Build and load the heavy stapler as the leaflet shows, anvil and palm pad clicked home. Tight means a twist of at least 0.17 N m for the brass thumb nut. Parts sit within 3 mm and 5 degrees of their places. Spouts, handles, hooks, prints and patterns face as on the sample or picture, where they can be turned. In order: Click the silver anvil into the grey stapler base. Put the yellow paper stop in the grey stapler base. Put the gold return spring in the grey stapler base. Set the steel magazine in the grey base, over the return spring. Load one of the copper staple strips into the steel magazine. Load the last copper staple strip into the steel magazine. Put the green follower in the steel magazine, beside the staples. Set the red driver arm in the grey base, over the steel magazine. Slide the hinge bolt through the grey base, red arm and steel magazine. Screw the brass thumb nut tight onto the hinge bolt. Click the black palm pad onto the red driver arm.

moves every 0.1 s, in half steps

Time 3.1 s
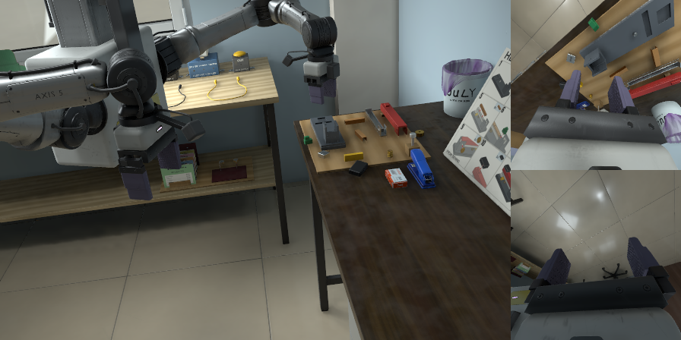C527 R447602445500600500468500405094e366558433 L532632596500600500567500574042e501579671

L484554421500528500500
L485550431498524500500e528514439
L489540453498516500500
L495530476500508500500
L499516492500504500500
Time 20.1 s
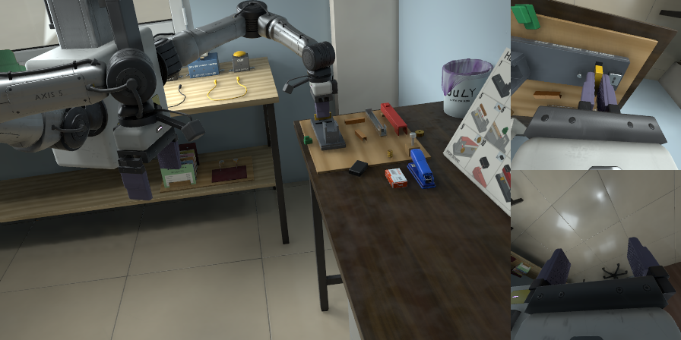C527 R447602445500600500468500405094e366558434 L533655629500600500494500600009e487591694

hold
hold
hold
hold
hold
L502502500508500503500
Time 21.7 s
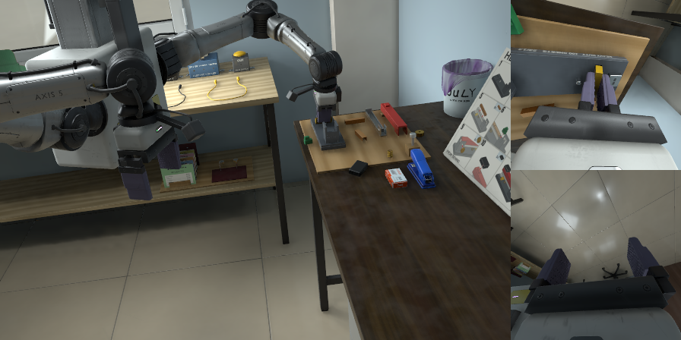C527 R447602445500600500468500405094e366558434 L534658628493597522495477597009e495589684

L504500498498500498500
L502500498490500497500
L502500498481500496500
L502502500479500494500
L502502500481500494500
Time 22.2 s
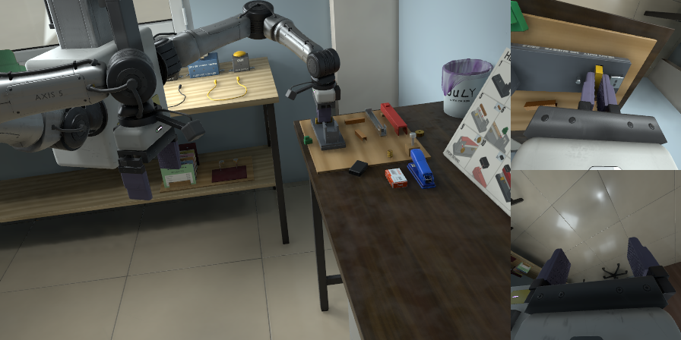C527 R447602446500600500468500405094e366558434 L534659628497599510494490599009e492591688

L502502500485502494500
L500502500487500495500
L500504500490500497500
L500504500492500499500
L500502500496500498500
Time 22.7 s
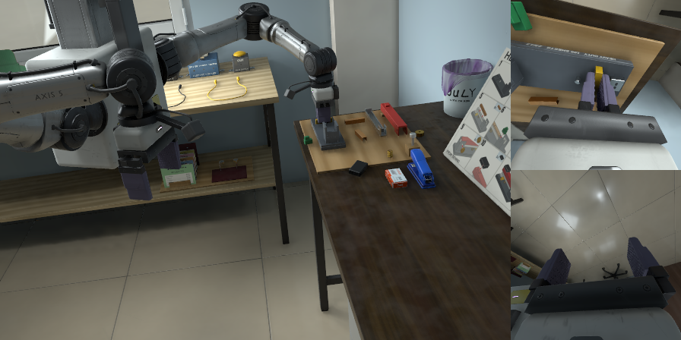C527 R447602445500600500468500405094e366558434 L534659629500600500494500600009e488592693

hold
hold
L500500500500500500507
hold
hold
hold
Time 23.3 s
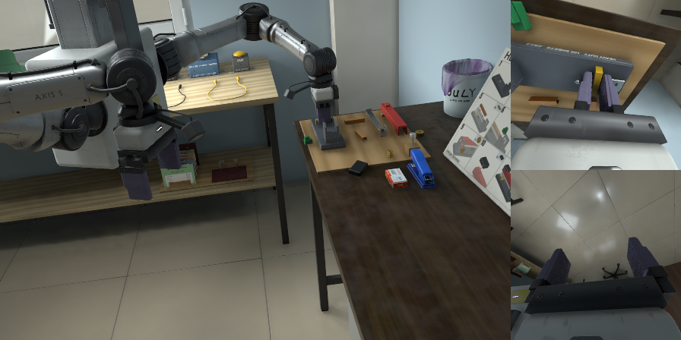C527 R447602445500600500468500405094e366558434 L534659629500600500494500600016e488593693

hold
hold
L500490500
L500472500e498484500
L507452489500502500522
L517436474500506500500
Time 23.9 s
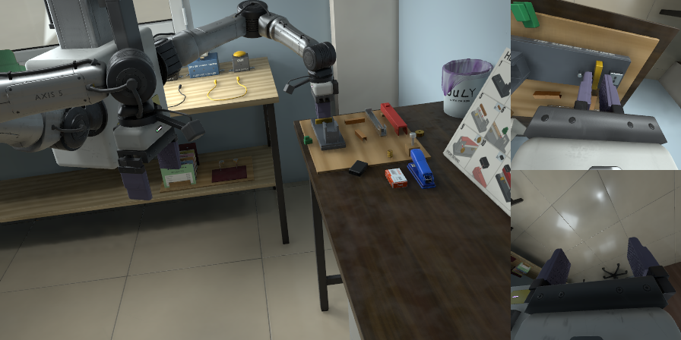C527 R447602445500600500468500405094e366558434 L534654628500600500495500600016e488590693

L531444450500512500500
L546470425500520500500
L555492410500522500500
L556500407500522500500e558486405
L556500407500524500500
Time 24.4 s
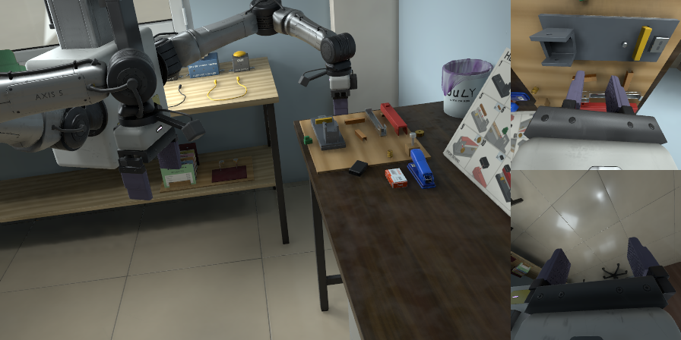C527 R447602445500600500468500405094e366558434 L547646608500600500512500599038e501585674

L557498409500524500500
L557500409500524500500
L556500407500524498500
L556502407500522498500
L557502409498522500500
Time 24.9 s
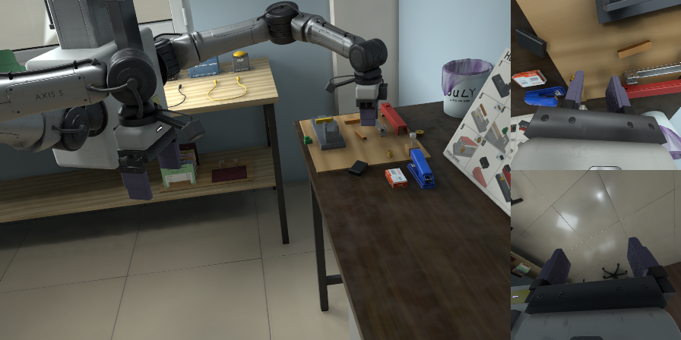C527 R447602445500600500468500405094e366558434 L562646583500600500534500594038e512587645

L550516420498520500500e515520392
L538542440500516498500
L522558465500510498500
L509552487
L504534502
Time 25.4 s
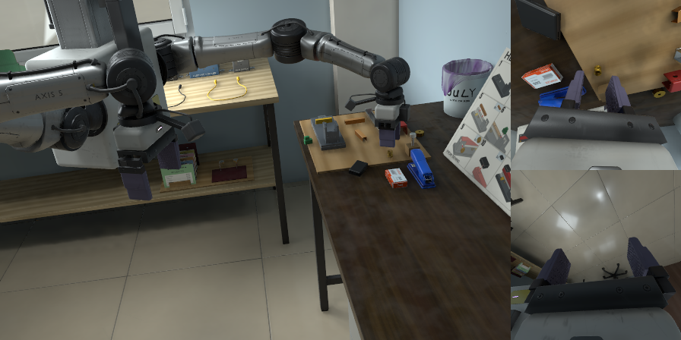C527 R447602445500600500468500405094e366558434 L571656569499600500546501589038e514595625

hold
hold
L500500500
hold
hold
hold
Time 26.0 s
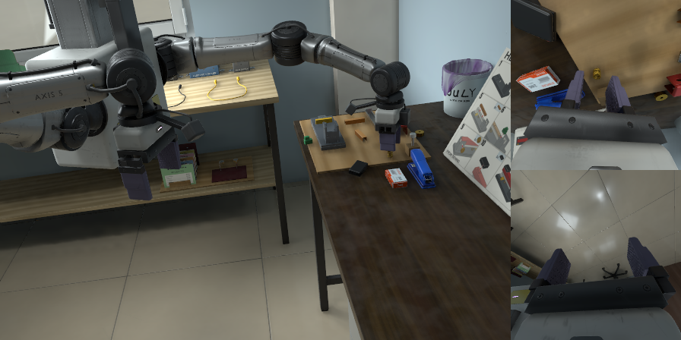C527 R447602445500600500468500405094e366558434 L571657569500600500545501589038e514597625

hold
L498514500
L498528502
L498532502
L500526500500500500492
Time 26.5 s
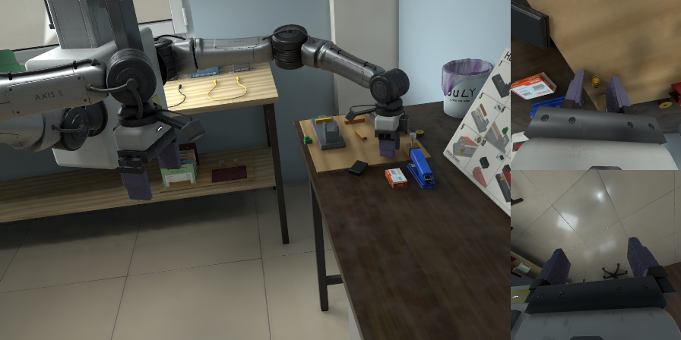C527 R447602445500600500468500405094e366558434 L571663569500600500545501589038e514599625

L500516500
hold
hold
L500498500500500500492
hold
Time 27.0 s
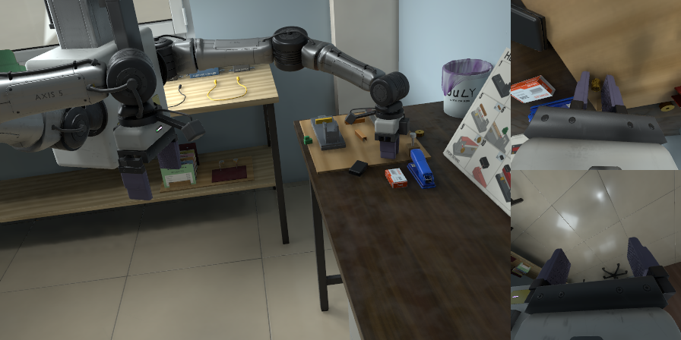C527 R447602445500600500468500405094e366558434 L571664569500600500545501589023e514600625

L500500500500500500492
hold
L500500500500500500494
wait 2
L500500500500500500495
L500498500
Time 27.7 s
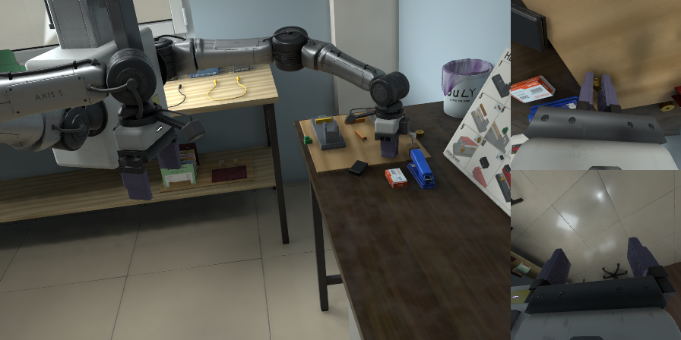C527 R447602445500600500468500405094e366558434 L571664569500600500545501589012e514600625

L502482500
L500462502
L498440504500502500500e499460512
L493426511500506500500e500450520
L476438537500520500500
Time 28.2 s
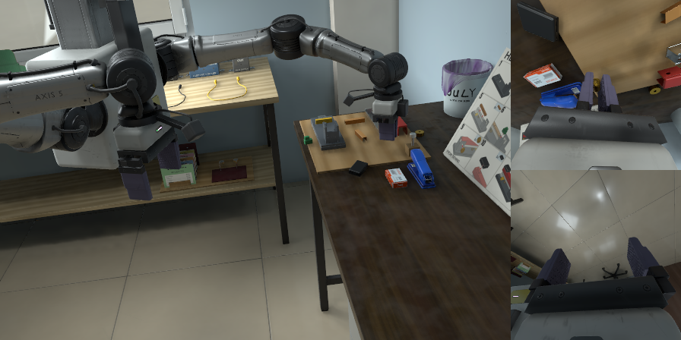C527 R447602445500600500468500405094e366558434 L570650571500600500549500587012e514593628

L456462563500536500500
L444484580500546500500
L441494585500548502500
L441500585500548502500e473490603
L440500583500548500500e466488600
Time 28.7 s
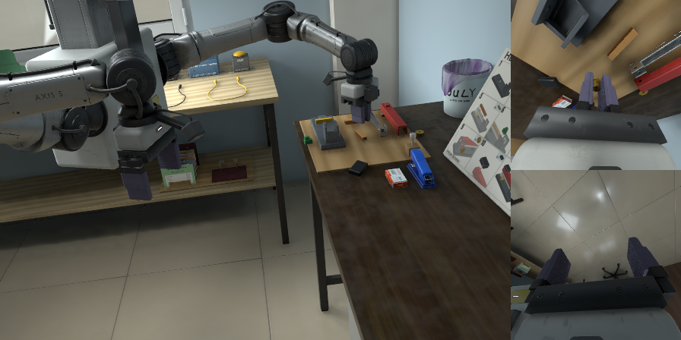C527 R447602445500600500468500405094e366558434 L554646593500600500581500559012e509587656

L440500583500548500500
L441500585502548502500
L441500585502550502500
L444502582500548500500
L450514574500542500500
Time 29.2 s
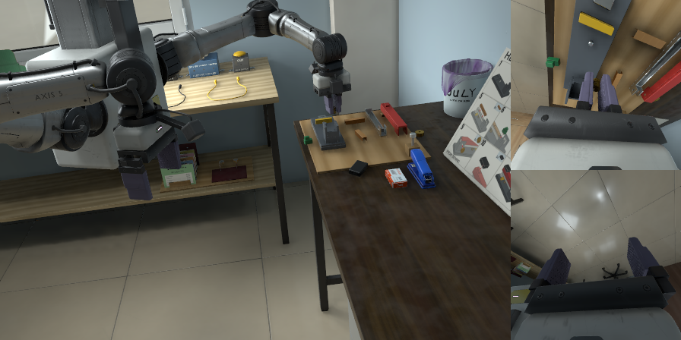C527 R447602445500600500468500405094e366558434 L539647615501600500598499518012e497588682

L458528559500534502500
L475534533500520502500
L493532511
L500520502e502500498
L500506500500500500500
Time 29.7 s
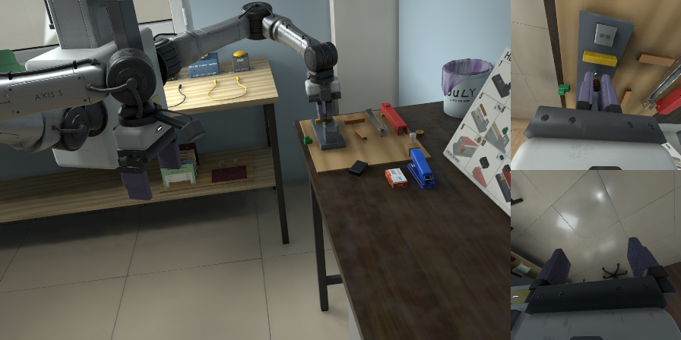C527 R447602445500600500468500405094e366558434 L534654622500600500600500505012e491592689

hold
L500500500
hold
hold
hold
hold
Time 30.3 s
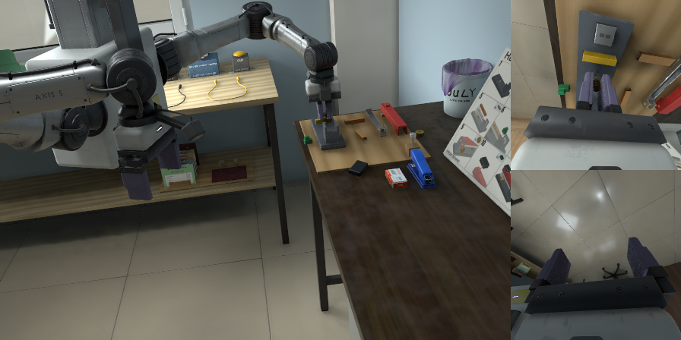C527 R447602445500600500468500405094e366558434 L534654622500600500600500505012e491591689

L500502500508500499500
L500504500516500500500
L502504498524500501500
L502506498526500501500
L502506498522500502500
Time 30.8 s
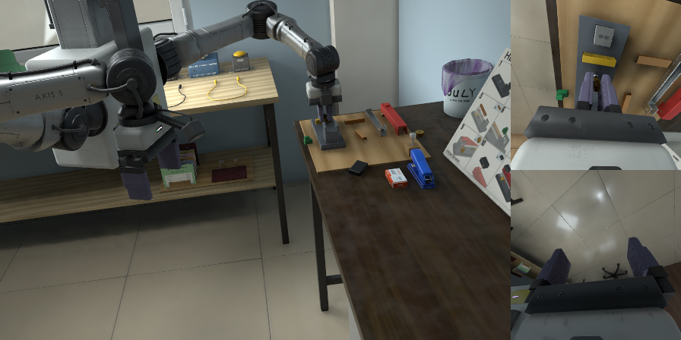C527 R447602445500600500468500405094e366558434 L534655621499599516600500505012e496590683

L500508500514500500500
L500510500
L500510500502500500500
L500506502
L498504504
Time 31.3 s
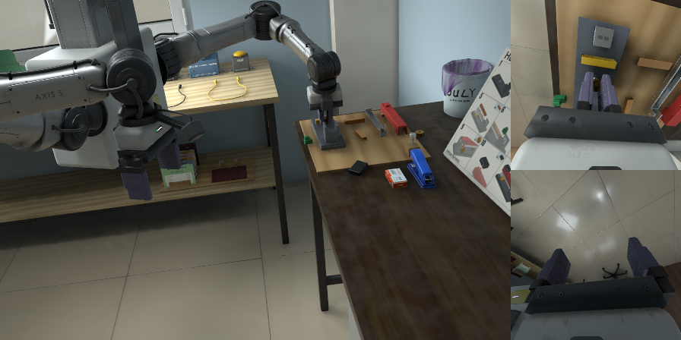C527 R447602445500600500468500405094e366558434 L534657621499597522600500505012e498590680

L498502504490500499500
L500502504482500500500
L500500504480500500500
L500500502480500498500
L500504500484500498500
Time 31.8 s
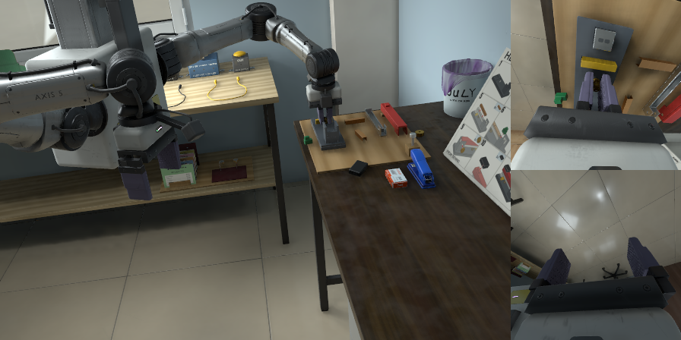C527 R447602445500600500468500405094e366558434 L534657622500600508600500505012e493592686

L500510500490500499500
L500512500492500501500
L500510498492500501500
hold
L500502500498500498500
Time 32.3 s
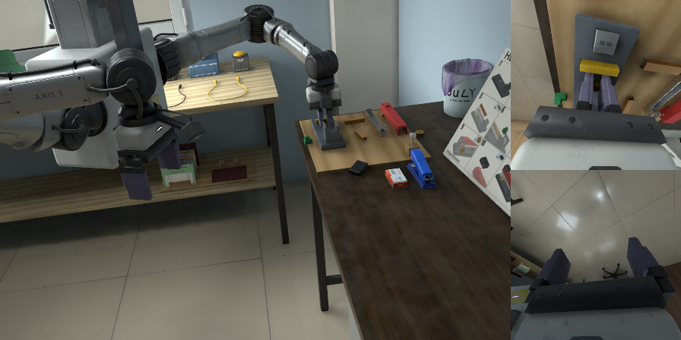C527 R447602445500600500468500405094e366558434 L534660622500600500600500505012e492594689

hold
L500500500
L500500500500500500510
L500500500500500500509
hold
hold
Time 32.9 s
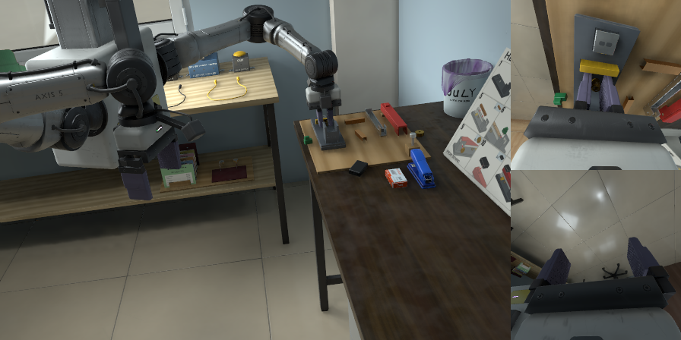C527 R447602445500600500468500405094e366558434 L534660622500600500600500505021e491594689

hold
hold
L500496500500500500514
L504480500
L514466499
L550470497e518480476
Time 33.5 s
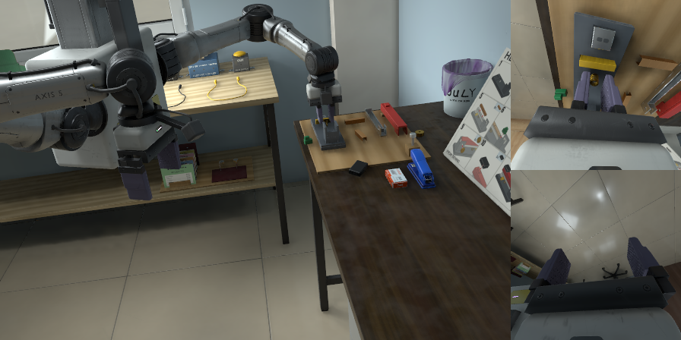C527 R447602445500600500468500405094e366558434 L535656622500600500600500505021e492593689

L586484493
L606492491500498500500
L610496490
L606498491
L594502492
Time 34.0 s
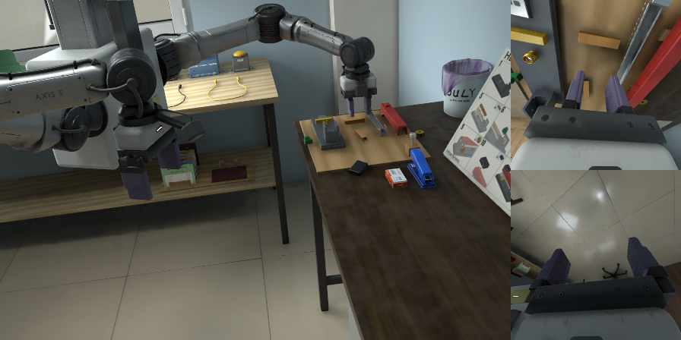C527 R447602445500600500468500405094e366558434 L562653620500600500600500506036e502592673

L568508495e528506445
L542514496
L518510500
hold
hold
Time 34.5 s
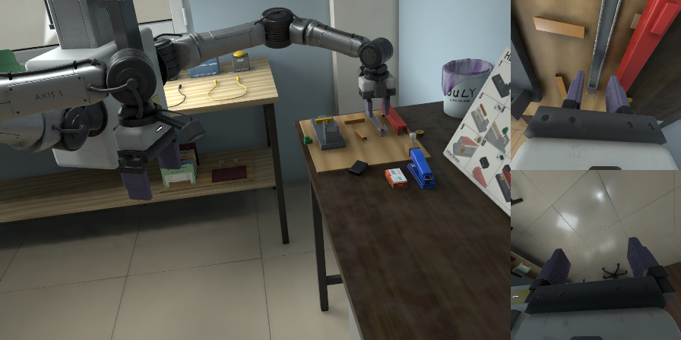C527 R447602445500600500468500405094e366558434 L573655619500600500600500506036e506594665

hold
hold
hold
L500502500
hold
hold
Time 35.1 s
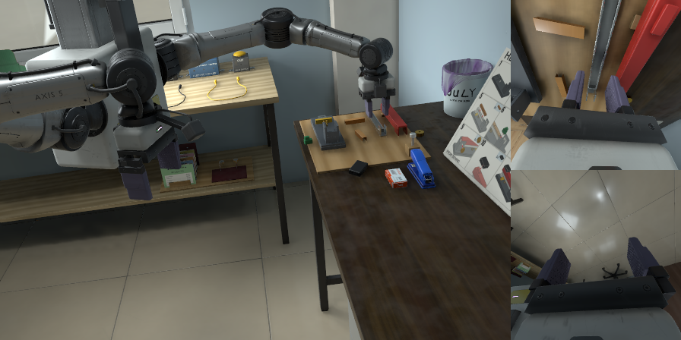C527 R447602445500600500468500405094e366558434 L573655619500600500600500506036e506594665

hold
L500514498
L500526498
L500532498
L502530498
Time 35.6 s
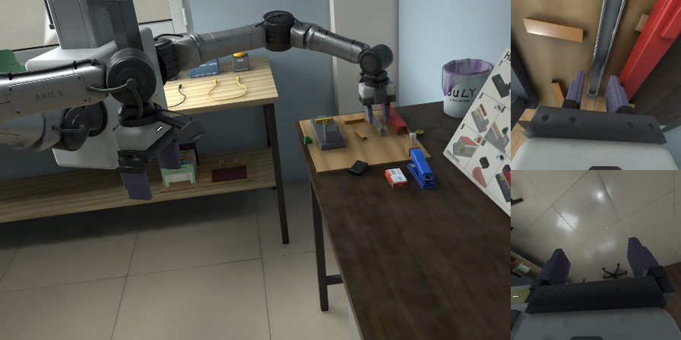C527 R447602445500600500468500405094e366558434 L573661619500600500600500506036e507596664

L502528500
L500522500
hold
hold
hold
L502500500500500500464
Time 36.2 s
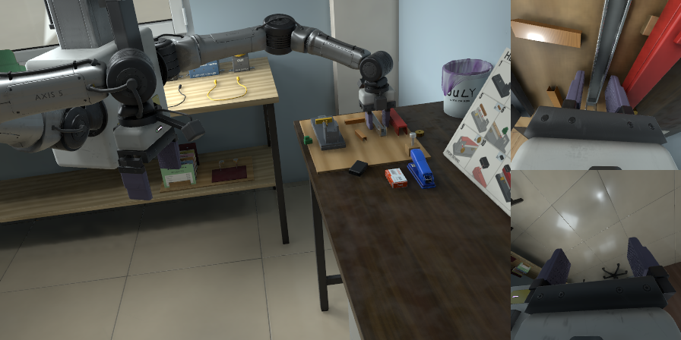C527 R447602445500600500468500405094e366558434 L573664619500600500600500506036e507598663

hold
hold
hold
hold
hold
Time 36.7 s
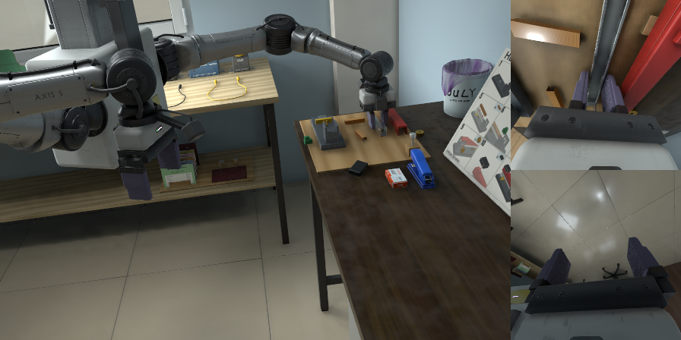C527 R447602445500600500468500405094e366558434 L573664619500600500600500506020e507598663

hold
hold
L498492500
L498478498
L487462495
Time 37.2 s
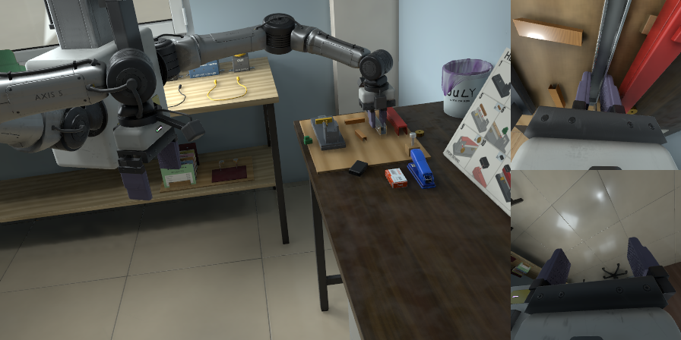C527 R447602445500600500468500405094e366558434 L572662618500600500600500506019e507597664

L466454488e492470521
L448450479e487462528
L437450473
L435450475500502502500
L441452476
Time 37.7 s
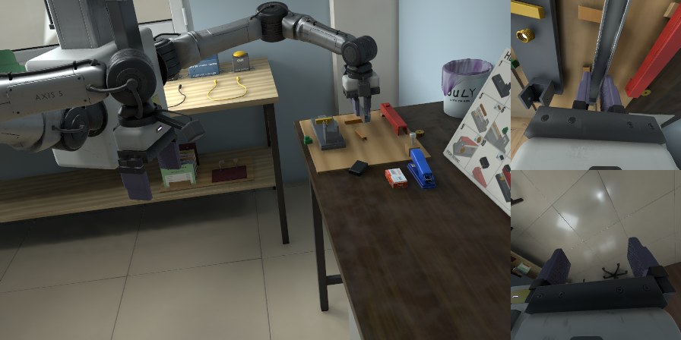C527 R447602445500600500468500405094e366558434 L559649613501600500600499506019e503589671

L454466481
L468482485
L481492492
hold
hold
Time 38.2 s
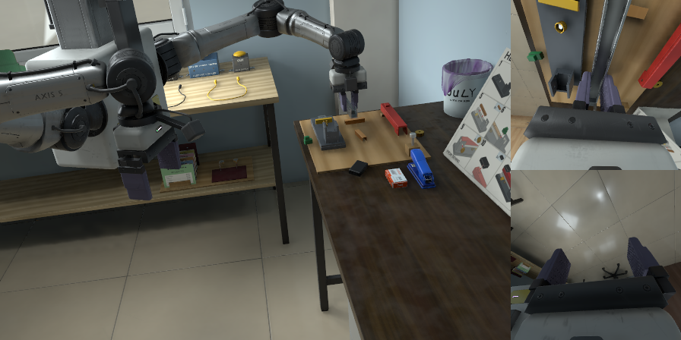C527 R447602445500600500468500405094e366558434 L551644610500600500600500505019e501587674

hold
L500500500
hold
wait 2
L484500500
L462502500
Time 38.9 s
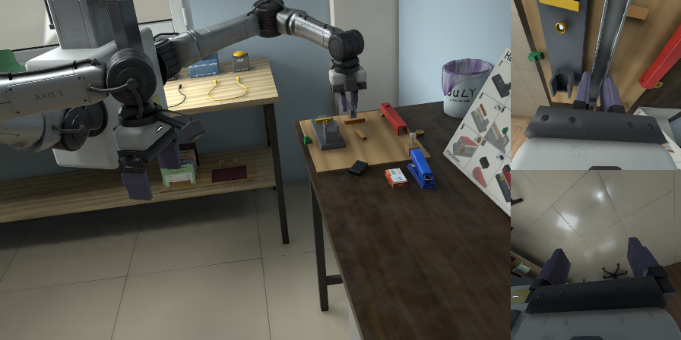C527 R447602445500600500468500405094e366558434 L550644610500600500600500505019e501587674

L442502502
L434504503e481498530
L446508500500500504500e486498522
L464514500501500508500e495502509
L484520500499500510500
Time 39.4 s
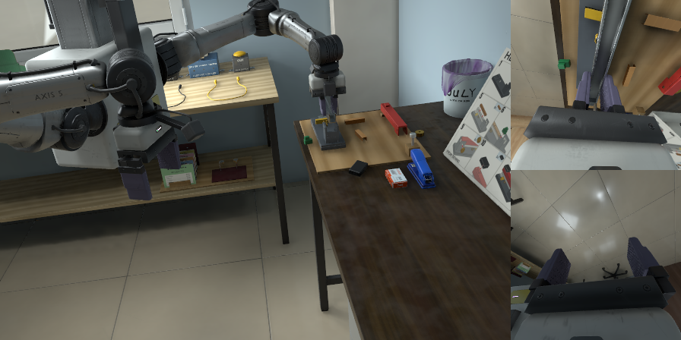C527 R447602445500600500468500405094e366558434 L535646610498600500600502505019e497587680

L496526498499500510500
L498528500499500510500
L498524500499500510500
L500520500
L502514500500500502500
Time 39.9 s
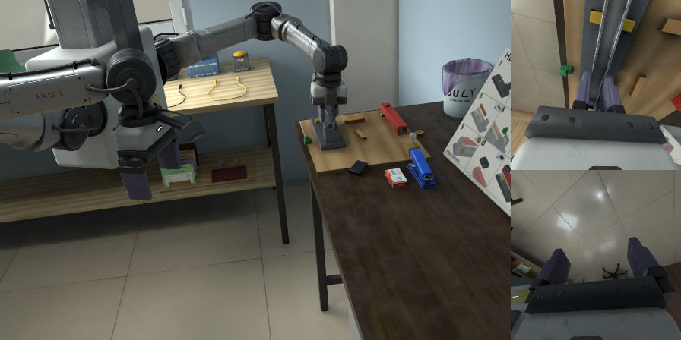C527 R447602445500600500468500405094e366558434 L535653610489599499599511506019e499591679

L502508500
L504502500
L504500500502500496500
L502500500501500492500
L502500502501500490500
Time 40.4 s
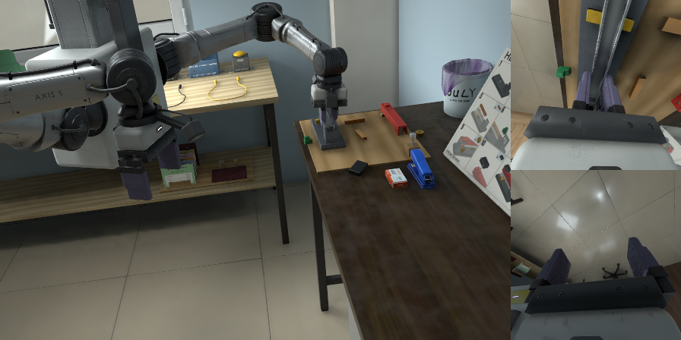C527 R447602445500600500468500405094e366558434 L535654610492600500600508505019e499591679

L502500502501500490500
L500500500501498490500
L498502500501498492500
L500502496500500496500
L499502494
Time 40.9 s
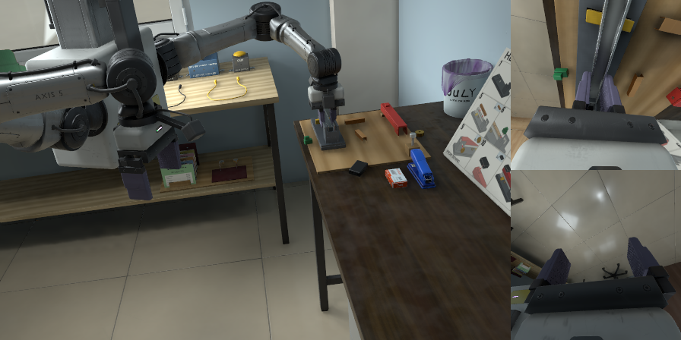C527 R447602445500600500468500405094e366558434 L535655609499600500600501506019e498591680

L500502496
L500504498
hold
hold
hold
L500502500500500500510
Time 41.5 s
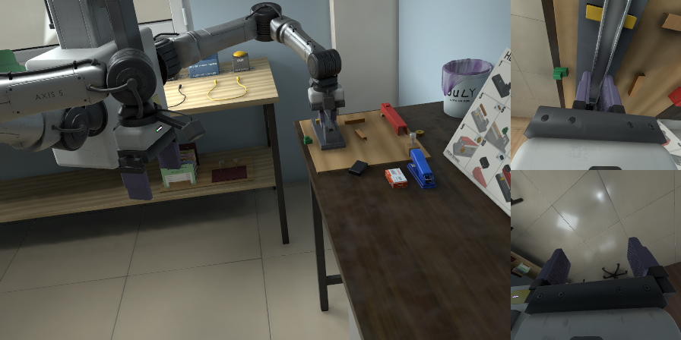C527 R447602445500600500468500405094e366558434 L535655609500600500600501506019e498591680

hold
hold
hold
L500496500500500500508
L502482502500504500500
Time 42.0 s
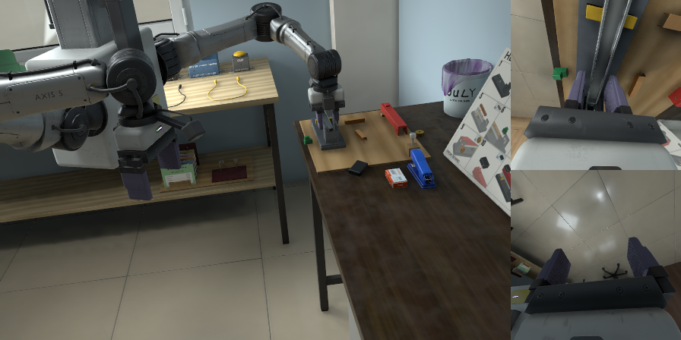C527 R447602445500600500468500405094e366558434 L535656609499600500600501506037e498591680

L505470506500510500500
L516474514500528500500e493486509
L525486525500546498500e493490509
L532496533500560498500
L534500537500568500500
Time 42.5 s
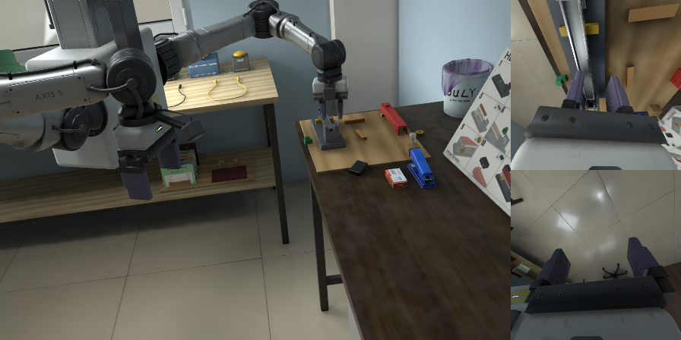C527 R447602445500600500468500405094e366558434 L540650614500600499596500473037e497589682

L536500536502570500500
L536500536500572500500
L536500536500572500500e496498504
L536500538500570500500
L536500536500572498500
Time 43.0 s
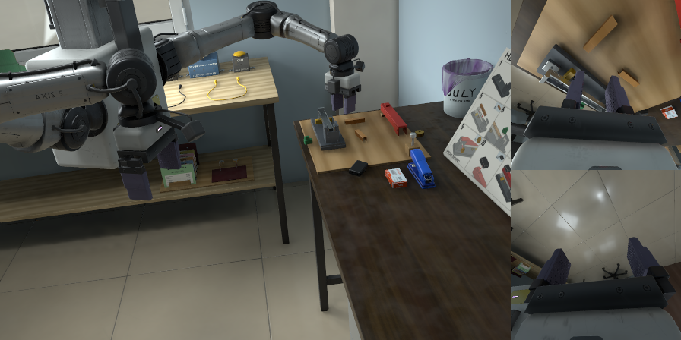C527 R447602445500600500468500405094e366558434 L550650624500600500559500419037e496590683

L536502536500570498500
L531508531500562500500
L525518527502552500500
L516526516500534500500
L509530507500516500500
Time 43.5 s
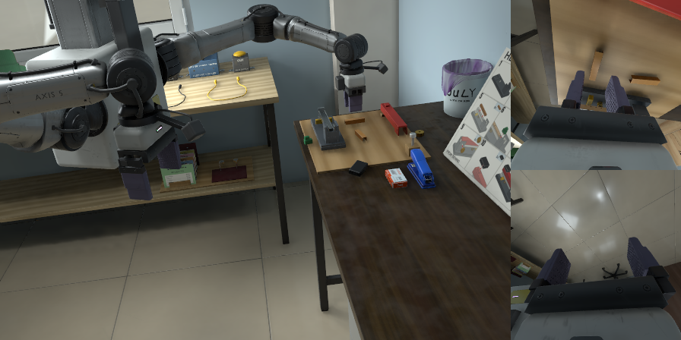C527 R447602445500600500468500405094e366558434 L557654632499600500511500401037e496593683

L502522502500506498500
hold
hold
hold
hold
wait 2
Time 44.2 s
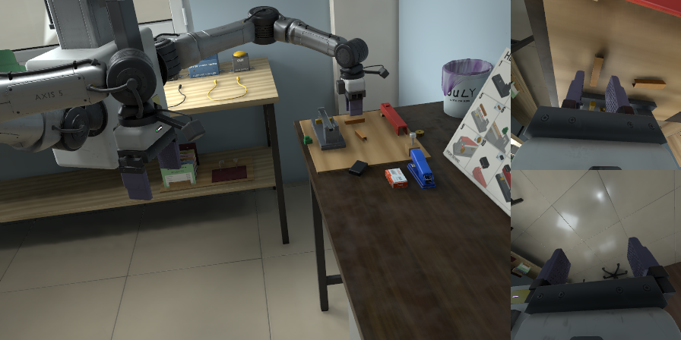C527 R447602445500600500468500405094e366558434 L558657632500600500508500400037e496594683

L500512498e504500496
L502526498500502500500e507502491
L502530498
L500526498500500500497
L500516500
